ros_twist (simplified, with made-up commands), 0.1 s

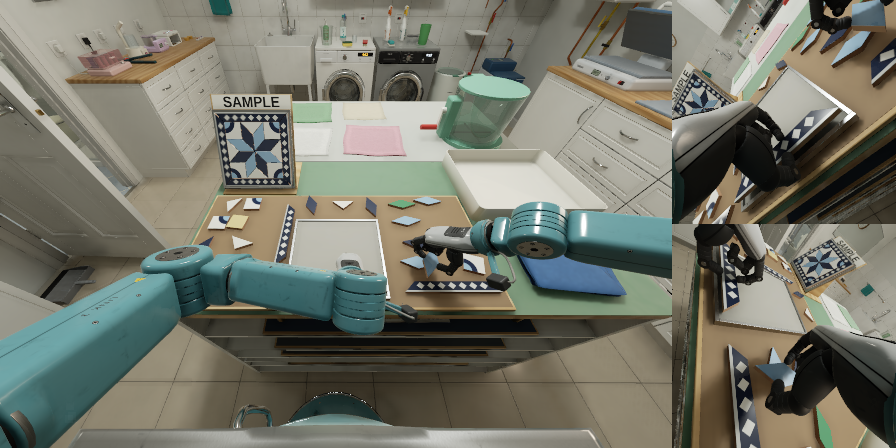R 428 -223 51, 0 0 -100, 71 70 0, 17, tips 17 24 107, 17 68 108, 7 45 63. L 373 -23 35, 2 11 -99, -100 -2 -2, 12, tips 17 -29 106, 18 -66 108, 6 -45 63. Base. Head 0 49. Camera 147 0 510, 66 0 -75, 0 -100 0

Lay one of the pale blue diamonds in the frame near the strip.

right_twist: {linear: {x: 0.000, y: 0.000, z: 0.000}, angular: {x: 0.00, y: 0.00, z: 0.00}}
right_gripper: {position: 0.002}
right_thumb: {thumb_x: 0.000, thumb_y: 0.000, thumb_z: 0.000}
right_index: {index_x: 0.000, index_y: 0.000, index_z: 0.000}
right_middle: {middle_x: 0.000, middle_y: 0.000, middle_z: 0.000}
left_twist: {linear: {x: 0.001, y: 0.003, z: -0.015}, angular: {x: 0.00, y: 0.00, z: 0.00}}
left_gripper: {position: 0.000}
left_thumb: {thumb_x: 0.000, thumb_y: 0.000, thumb_z: 0.000}
left_index: {index_x: 0.000, index_y: 0.000, index_z: 0.000}
left_middle: {middle_x: 0.000, middle_y: 0.000, middle_z: 0.000}
cmd_vel: {linear: {x: 0.000, y: 0.000}, angular: {z: 0.00}}
head: {pan: 0.00, tilt: 0.00}
